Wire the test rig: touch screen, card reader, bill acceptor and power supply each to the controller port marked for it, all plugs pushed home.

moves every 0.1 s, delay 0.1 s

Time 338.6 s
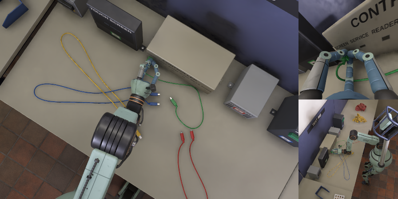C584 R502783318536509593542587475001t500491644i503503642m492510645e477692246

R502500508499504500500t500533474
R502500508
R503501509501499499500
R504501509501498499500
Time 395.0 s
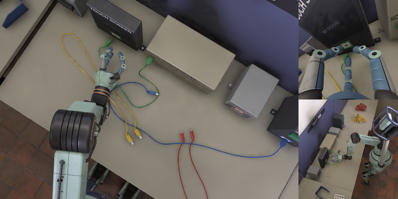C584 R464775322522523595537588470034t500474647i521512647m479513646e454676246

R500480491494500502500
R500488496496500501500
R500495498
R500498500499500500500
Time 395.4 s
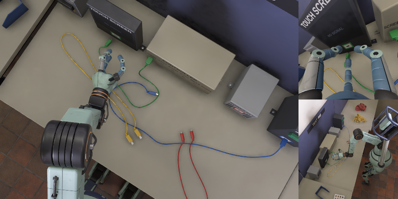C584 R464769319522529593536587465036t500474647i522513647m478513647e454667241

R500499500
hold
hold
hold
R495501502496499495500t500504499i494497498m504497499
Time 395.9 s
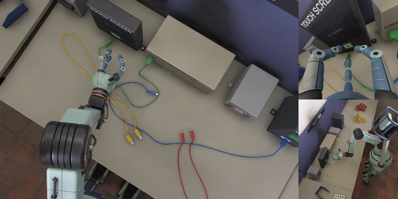C584 R464769319522529593536586465036t500474647i522513647m478513647e454667241

R490503504492499490500t500516494i480488490m519489491
R487504506489499485500t500506498i492495497m507496497
R486505506487498482500t500516493i481489489m519489489
R485504506485497480500t500493503i509505505m492505505
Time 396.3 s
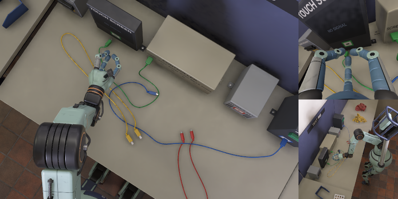C584 R460771321526537589550574455010t500484643i510506642m489506642e448665240

R486504506484498479500
R486504506484498479500
R487504505485498480500t500496502
R488504505485498480500i502502501
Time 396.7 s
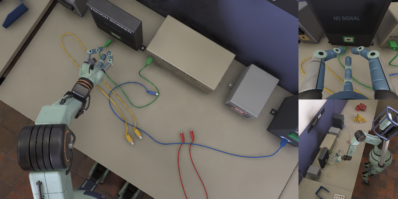C584 R454773323537547580572539443026t500478646i518510646m482511646e440664240

R488504505485498481500
R488504505485497481500
R489504505486497480500
R489506506485498480500
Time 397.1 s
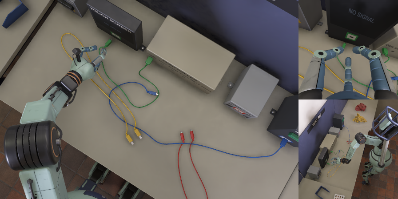C584 R449775325548551572580508441027t500478647i518511647m481511647e432668241

R489508507485498479500
R493511508485498479500
R497513509486498481500
R503514509489498486500
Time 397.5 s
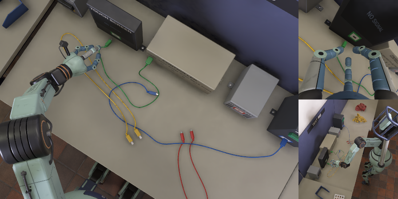C584 R446779328562549562578470446027t500478647i518511647m481511647e425678246

R506513507493498491500
R505509504497499495500
R502504502499500498500
hold
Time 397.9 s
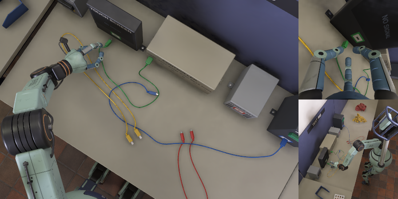C584 R448783331566547558575456450027t500478647i518511647m481511647e425683248

R500500501
hold
hold
hold
R507503506498499502500
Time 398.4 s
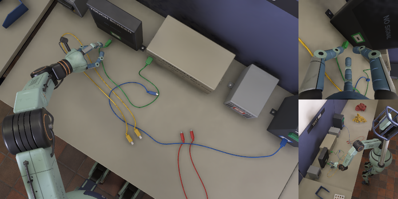C584 R448783331566547558575456450027t500478647i518511647m481511647e425684248

R513506513496499504500
R516510515495499504500
R515512514496500503500
R511513511498500502500
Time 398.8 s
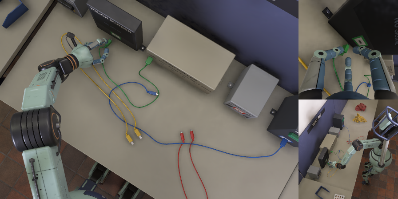C584 R454788337563554555577457454027t500478647i518511647m481511647e430687250

R506512507
R503507503
hold
hold
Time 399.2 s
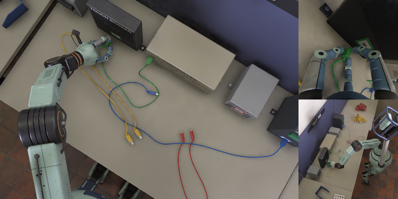C584 R456791339563554556578457454027t500478647i518511647m481511647e431690251

Rt500505500i496497500m504497500
hold
Rt500505500i495497500m504497500
Rt500505500i495497500m505497500
Rt500505500i495497500m505498500
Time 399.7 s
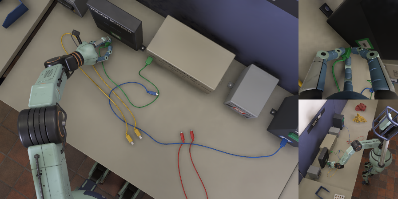C584 R456791339563554556578457454016t500484647i514508647m486508647e431690251

Rt500505500i495497500m505497500
Rt500499500i495497500m500500499
Rt500505497i493496496m507495496
Rt500510495i488493492m513492492
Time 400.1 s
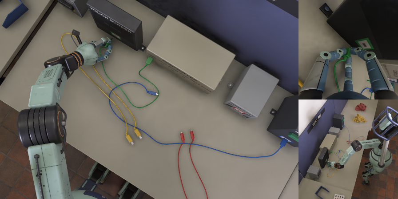C584 R456791339563554556578457454012t500485647i511506648m487508647e431690251

Rt500511495
R500500500i491495494
R500494500m511492494
R500486500
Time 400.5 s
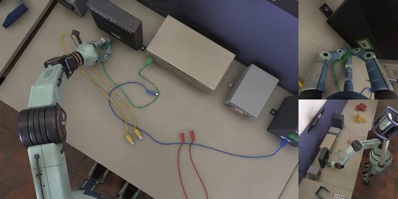C584 R456790339563554556578457454008t500487646i508505646m489508646e431689251

R500478500i492495495m510491493
R500475500
R500482500
R500494500t500510495m511490493
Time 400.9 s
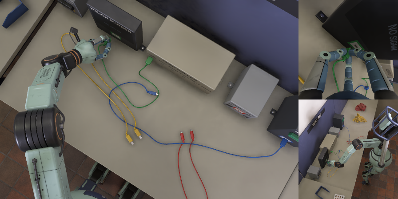C584 R456781339563554556578457454008t500487646i508505645m489507646e431682249

Rt500511495
Rt500511494i491494495m511489493
Rt500513493i489493493m514488491
R500498497503500504500t500517491i485491490m518486487
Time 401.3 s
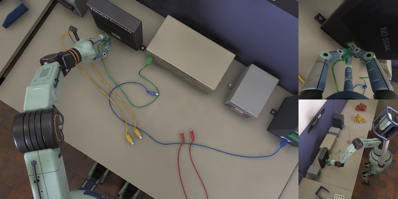C584 R456781339563554556578457454007t500487646i508505645m489507646e431682249

R500496495507500509500t500517490i484490489m519485486
R501495494510500512500t500518490
R501495493512501514500m519484485
R501495493513501516500i484490489
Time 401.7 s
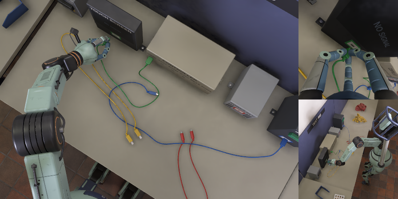C584 R455779336554556563583478449006t500487646i507504645m489507646e435675246

R501496493513501516500t500519489i484490488m520483484
R501497493513501516500
R501497493513500516500i483489488
R501497493513500515500
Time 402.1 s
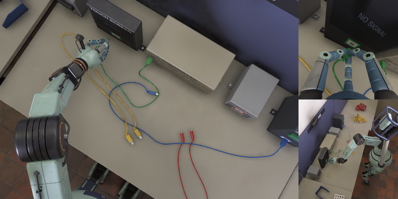C584 R456777334543554572584505447006t500487646i507504645m489507646e440670243

R501498494514501515500
R501498494514501517500
R500498493514501517500t499520488i484490488m520482483
R501499492516501518500
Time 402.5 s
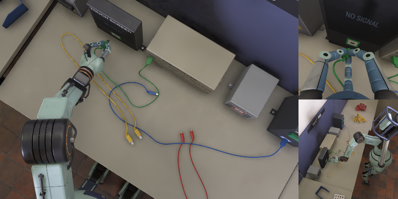C584 R456776331531548582579535450006t500487646i507504645m489506646e444669243

R501501491517501520500
R501502491517501521500
R500504491517500520500t499520488i485490489
R503506494517500520500
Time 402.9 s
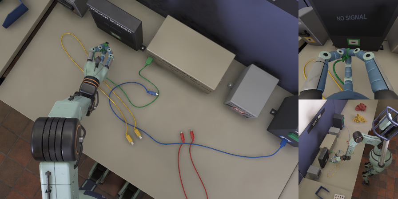C584 R456776328520533592563567462006t500487646i507504645m489506646e449674245

R505508498516501518500
R506509503512501513500
R505509507507500508500
R505506506504500504500t499520488i486490490m520481483
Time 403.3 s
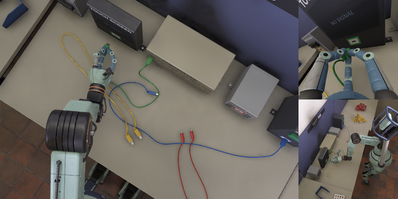C584 R457779328515519597545586477006t500487646i507504645m489506646e452684250

R503503503502500502500t500519489i480489485m523487484
hold
hold
Ri485491488
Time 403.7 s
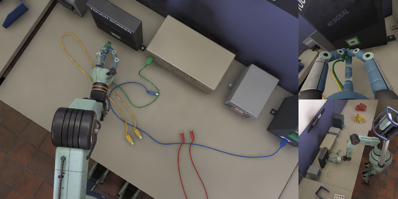C584 R458780329514516598542588479000t500490645i500500641m495509645e453685250

Rt500514492i488493491
hold
Rt500500502i505503506m498495502
hold
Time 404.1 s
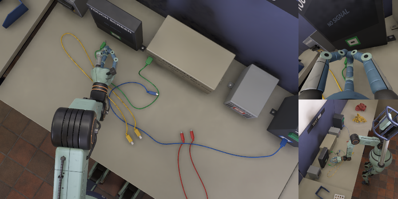C584 R458780329514516598542588479000t500491645i500500641m496509644e453685250

Rt500503501i504502505
R499500500500501501500t500496499i513508503m494500499
R497499502498504504500t500486499i520511502m487505499
R494499504495508508500i517510501
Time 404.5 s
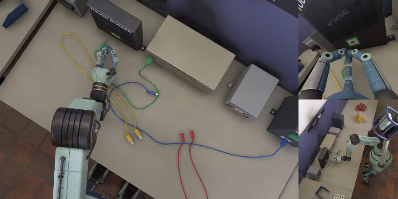C584 R458780329516518597539589477013t500484647i511506646m488508646e452685250

R492498505494510510500
R491498505493511511500
R491498506493512511500i502501500m498501500
R491498506493512511500
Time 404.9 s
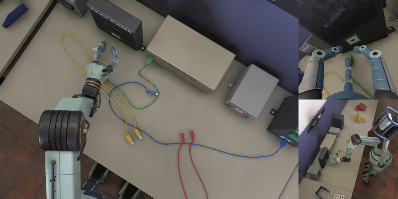C584 R455780332528531591520591463034t500475647i522512647m478512647e444678248

R491498505493511511500
R491498505493511512500
R493499506493511511500
R493501506493511511500
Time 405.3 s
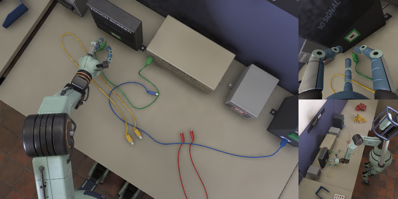C584 R451779333535543583500589454034t500475647i522513647m478513647e439674245

R494503506493511511500
R496505506493511511500
R499507506493511511500
R501509506494510510500
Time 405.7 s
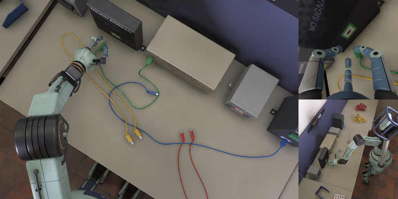C584 R449781336539558572477582447035t500475647i522513647m478513647e436673245

R502513506496506506500
R504515505
R505510501
R506503498
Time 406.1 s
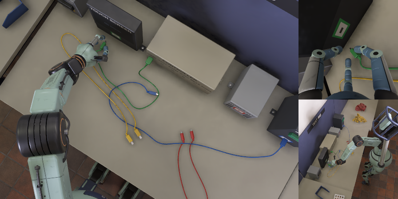C584 R451787338540564566467577445035t500475647i522513647m478513647e437677247

R507500495
R507500495
R507500496
R506499496
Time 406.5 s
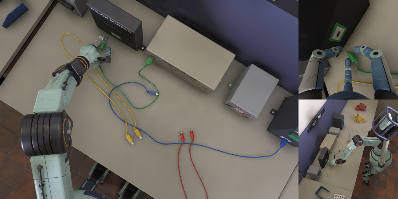C584 R453787336540564566468577445035t500475647i522513647m478513647e439676247

R501495493
R496491491
R490491488
R487494486
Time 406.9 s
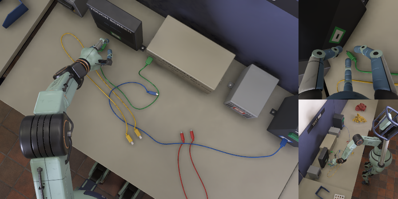C584 R453785333540564566468577445035t500475647i522513647m478513647e438672245

R488496486
R490497488
R493498492
R496499496
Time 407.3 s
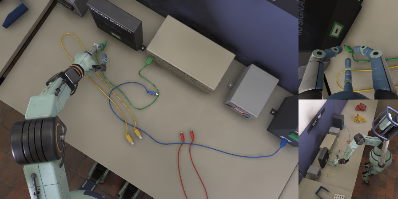C584 R448783327540564566468577445035t500475647i522513647m478513647e435669243

hold
hold
hold
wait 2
R503503507500499501500
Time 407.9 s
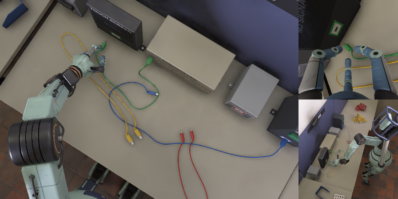C584 R448783326540564566468577445035t500475647i522513647m478513647e435669242

R505505513500498501500
R507506516500498500500
R507507517500498500500
R507508515500498500500
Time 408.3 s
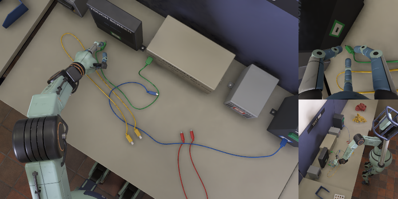C584 R450785332538564567468577444035t500475647i522513647m478513647e438673245

R507507512500498500500
R507504505
R508502498500499500500
R509500495
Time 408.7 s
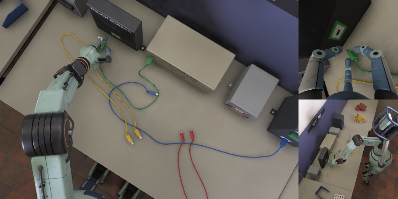C584 R453788336536564567470577443035t500475647i522513647m478513647e440675246

R510500494
R510500494
R509499494
R503495492
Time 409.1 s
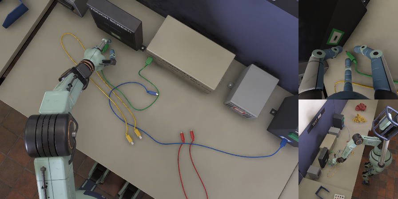C584 R457788333536564568470577443035t500475647i522513647m478512647e443674246

R495490491
R488491489
R484494487
R484495487
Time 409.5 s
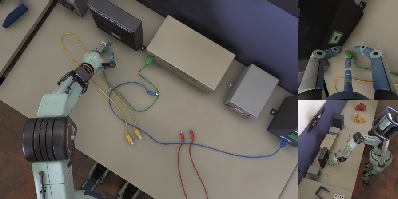C584 R454784329536564568470577443035t500475647i522513647m478512647e440669243

R487497489
R491498493
R496499497
hold
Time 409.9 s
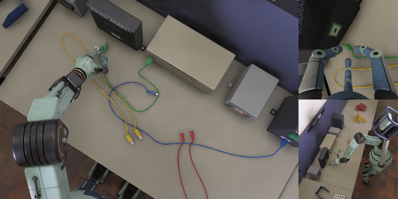C584 R449783325536564568470577443035t500475647i522513647m478512647e438667242

R499500500
hold
hold
hold
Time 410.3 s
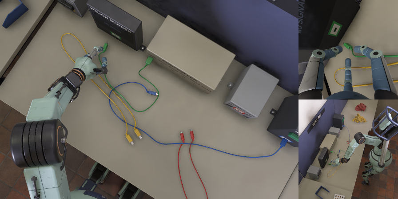C584 R449783325536564567470577443035t500475647i522513647m478512647e438667242

R500499500495491488500t500504499i495497498m505497498
R500499500490482476500t500515494i481489491m519490491
R499499499487478470500t500507498i492495497m508496497
R499499499486477469500t500516493i481489489m519489489
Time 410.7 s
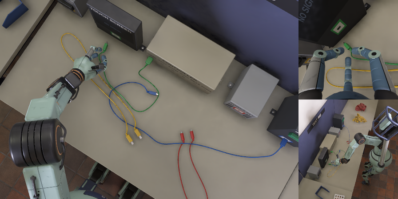C584 R449782324541561568514570430010t500485643i510506642m490506642e436668242

R499499499486477469500t500493504i509505505m491505505
R499500498486477468500
R499502498486477468500
R499502499486476469500t500496501
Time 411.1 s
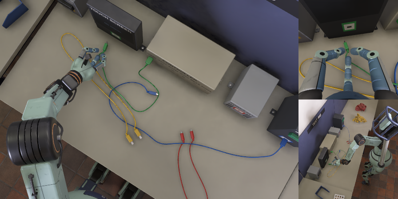C584 R449782324544556570559541431024t500479647i517509646m483510646e434670243

R499502499486476469500
R500502499486477468500
R500503499486476468500
R500503499487477470500
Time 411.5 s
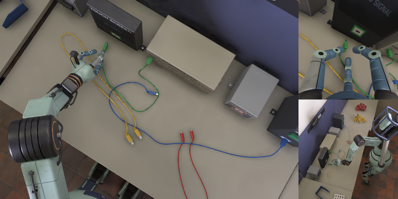C584 R449783324543549576590485459027t500478646i519510646m481511646e434673244

R500502499489481474500
R500501499491485479500
R500501500494490487500
R500500500497495494500
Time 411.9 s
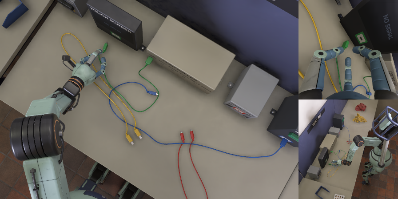C584 R448784324540547578588458479027t500478646i519510647m481511646e434674245

R501500500499498497500
hold
hold
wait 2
R504503508500499500500
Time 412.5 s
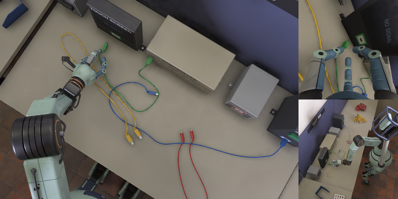C584 R449784324540546579588456481027t500478646i519510647m481511646e435674245

R508507516
R510511520
R510513520
R507514514
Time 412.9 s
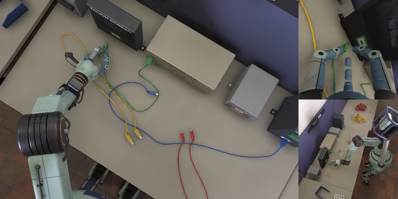C584 R452787331540547579588456482027t500478646i519510647m481511646e437680248

R504512508
R501507504
R500503501
hold
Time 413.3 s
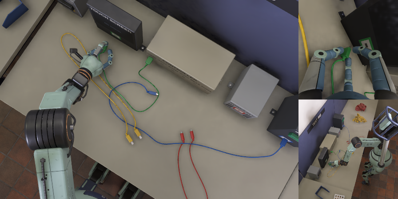C584 R453791334540546579588456482027t500479646i519510647m482512646e438683250

Rt500504501i496498500m503497500
hold
Rt500504500i496498500m503497500
Rt500505500i495498500m503497500
